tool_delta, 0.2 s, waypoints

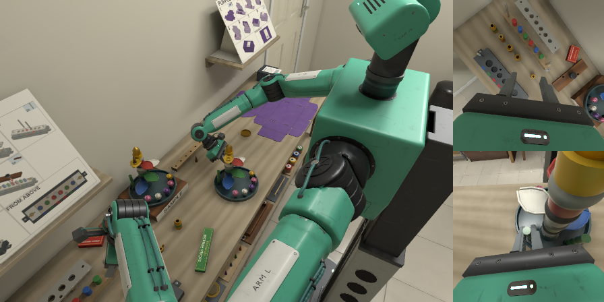R 19 912 911, 67 70 -23, -32 0 -95, 12. L -307 720 353, -42 90 -8, -19 -1 98, 51. Base. Camera 975, 0 67 74, 100 0 0

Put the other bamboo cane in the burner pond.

R499499501500500500512 L500500500 B500500500
